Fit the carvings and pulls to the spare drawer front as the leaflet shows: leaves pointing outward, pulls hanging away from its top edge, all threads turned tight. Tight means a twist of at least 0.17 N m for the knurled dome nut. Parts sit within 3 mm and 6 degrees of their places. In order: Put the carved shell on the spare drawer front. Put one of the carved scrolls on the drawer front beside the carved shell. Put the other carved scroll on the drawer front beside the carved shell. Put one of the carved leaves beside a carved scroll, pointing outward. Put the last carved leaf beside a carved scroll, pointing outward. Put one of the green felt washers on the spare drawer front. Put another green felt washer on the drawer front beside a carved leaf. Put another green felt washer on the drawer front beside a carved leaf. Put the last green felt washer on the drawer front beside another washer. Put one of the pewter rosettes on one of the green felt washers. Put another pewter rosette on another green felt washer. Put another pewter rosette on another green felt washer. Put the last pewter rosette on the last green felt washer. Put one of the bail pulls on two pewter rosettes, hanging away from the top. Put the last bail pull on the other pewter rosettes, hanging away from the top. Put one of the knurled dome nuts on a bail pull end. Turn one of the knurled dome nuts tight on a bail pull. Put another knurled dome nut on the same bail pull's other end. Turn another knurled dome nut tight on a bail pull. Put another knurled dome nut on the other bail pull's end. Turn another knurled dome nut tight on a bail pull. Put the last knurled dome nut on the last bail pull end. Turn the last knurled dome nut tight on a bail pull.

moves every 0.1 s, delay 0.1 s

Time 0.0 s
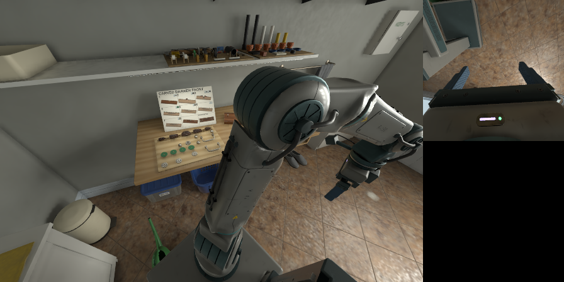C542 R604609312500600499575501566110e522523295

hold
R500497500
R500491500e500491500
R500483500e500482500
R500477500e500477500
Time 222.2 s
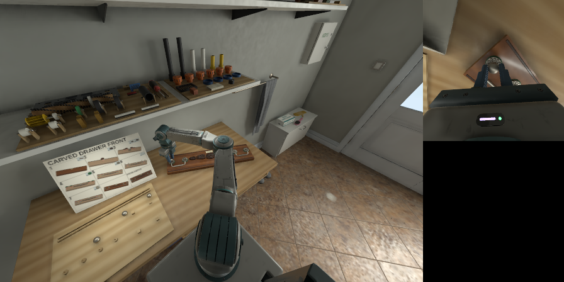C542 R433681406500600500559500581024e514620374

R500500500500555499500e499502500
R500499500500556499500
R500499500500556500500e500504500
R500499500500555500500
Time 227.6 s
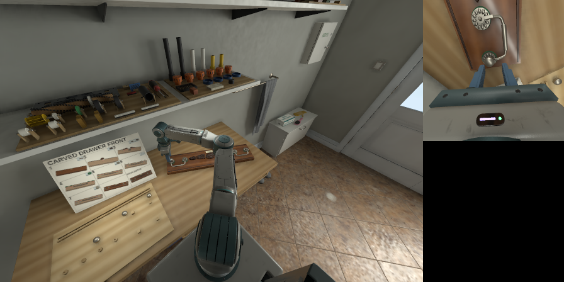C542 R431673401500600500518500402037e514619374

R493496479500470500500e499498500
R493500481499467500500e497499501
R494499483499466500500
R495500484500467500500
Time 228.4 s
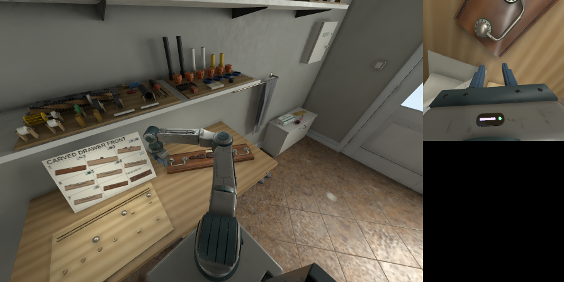C542 R426670386500600500591500459037e512614374

R494500484499467500500
R494500484499467500500
R495500484500467500500
R495500484500467501500
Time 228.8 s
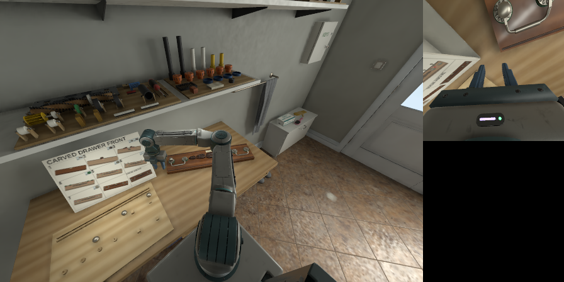C542 R423670379500600500600500507037e511612374

R495500484500467501500
R495500484500466500500
R495499484500466500500
R494499484500467500500
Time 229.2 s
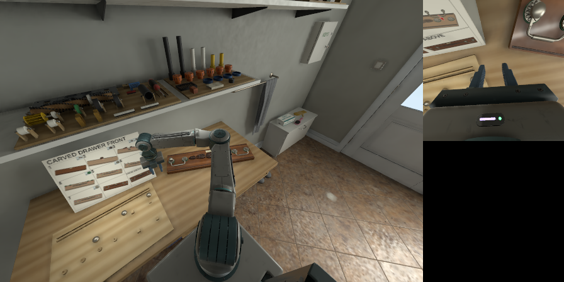C542 R421670372500600500584500555037e509610374

R495500484500467500500
R495500484499467500500
R495500484499467500500
R495500484500467500500
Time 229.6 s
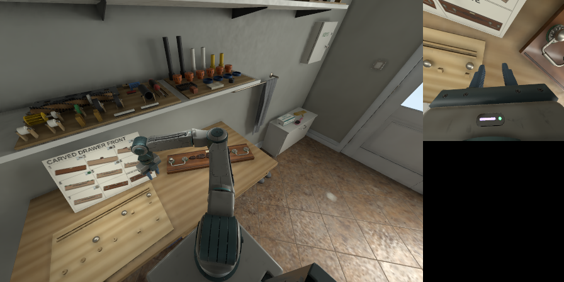C542 R419670365500600499548501588037e506608374

R495500484500467500500
R495500484500467500500
R494500484500467501500
R494500484500467501500
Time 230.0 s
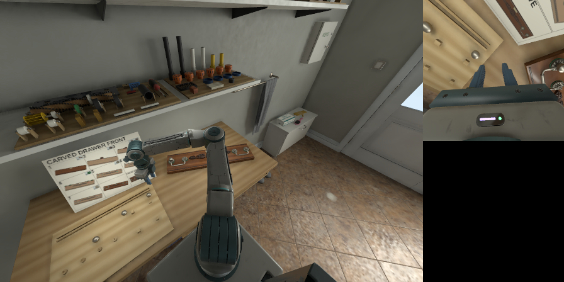C542 R416670358500600500500500600037e502606374

R495501485500467500500
R495502484500467500500
R495504484500467500500
R495506484500467500500
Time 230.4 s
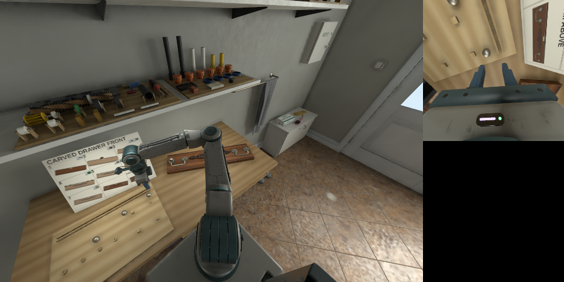C542 R414671352500600500453500588037e499605374

R495509484500469500500
R495514485500474500500
R497517490500482500500
R499516495499491500500
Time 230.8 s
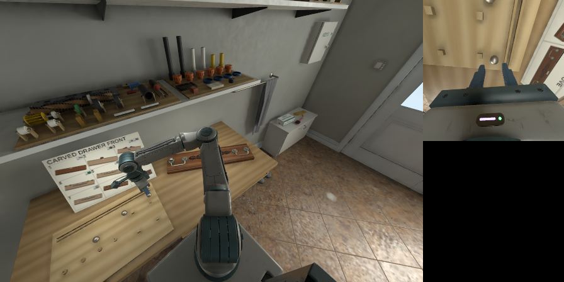C542 R412676346500600500423500564037e494607374

R499511499
R500505500500499500500
hold
hold
